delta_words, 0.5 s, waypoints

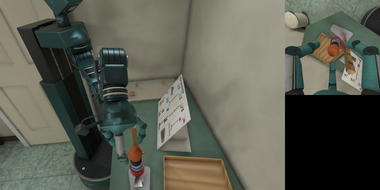R -64 386 263, 6 99 -12, -5 12 99, 70, tips 0 -43 152, 38 22 152, -37 22 153. Base. Camera 1517, -2 61 79, 100 4 0

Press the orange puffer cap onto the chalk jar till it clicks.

R left 62 up 14 near 40 tipaway 0 open 14t500494500i505503500m495503500
